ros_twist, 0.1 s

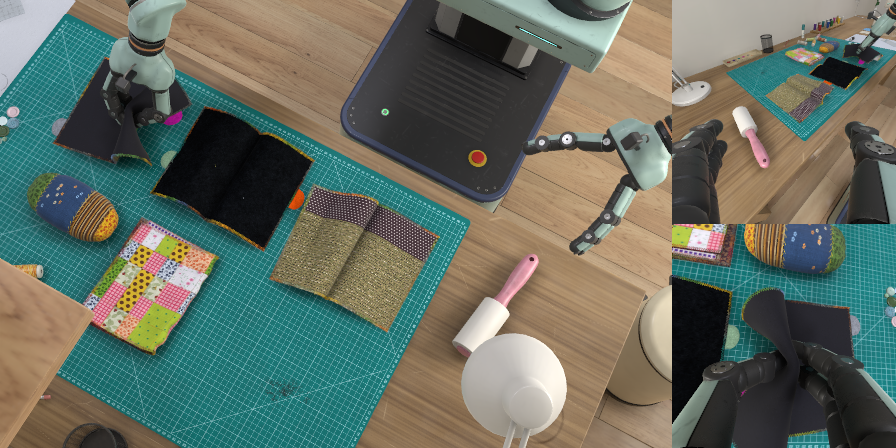R 677 -452 49, 39 -9 -92, 3 -99 11, 0, tips 0 -8 173, 15 10 176, -15 10 175. L 506 280 195, 63 -53 -56, -65 -76 0, 152, tips 0 92 176, 15 -90 178, -15 -90 178. Camera 1104 143 1377, -30 -12 -95, -48 88 4

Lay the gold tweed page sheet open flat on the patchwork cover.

right_twist: {linear: {x: 0.002, y: 0.020, z: 0.140}, angular: {x: 0.17, y: -0.05, z: 0.01}}
right_gripper: {position: 0.000}
right_thumb: {thumb_x: 0.000, thumb_y: 0.000, thumb_z: 0.000}
right_index: {index_x: 0.000, index_y: 0.000, index_z: 0.000}
right_middle: {middle_x: 0.000, middle_y: 0.000, middle_z: 0.000}
left_twist: {linear: {x: 0.000, y: 0.000, z: 0.000}, angular: {x: 0.00, y: 0.00, z: 0.00}}
left_gripper: {position: 0.152}
left_thumb: {thumb_x: 0.000, thumb_y: 0.000, thumb_z: 0.000}
left_index: {index_x: 0.000, index_y: 0.000, index_z: 0.000}
left_middle: {middle_x: 0.000, middle_y: 0.000, middle_z: 0.000}
